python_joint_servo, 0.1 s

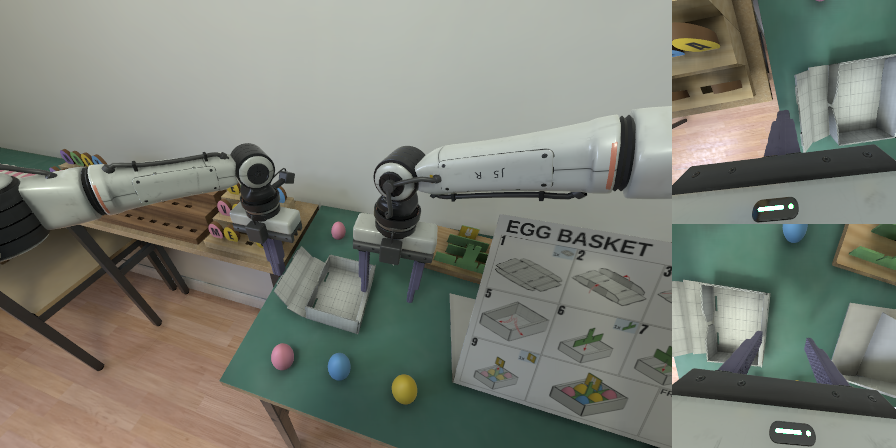R joints 108 7 -120 82 -67 70 73, 477 -27 71, -1 -5 -100, -13 -99 5, 80. L joints 86 42 -92 89 88 -83 -140, 508 218 44, 0 -3 -100, -13 -99 3, 0. Torso joints 326. Base. Camera 153 16 505, 75 14 -65, 19 -98 0
right.servo_j([1.891, 0.120, -2.087, 1.436, -1.174, 1.221, 1.278])
right.gripper.move(0.080)
left.servo_j([1.494, 0.732, -1.611, 1.560, 1.537, -1.457, -2.441])
left.gripper.move(0.000)
torso.move(0.326)
base.move(0.000, 0.000, 0.000)

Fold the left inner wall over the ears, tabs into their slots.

right.servo_j([1.877, 0.115, -2.093, 1.425, -1.181, 1.212, 1.276])
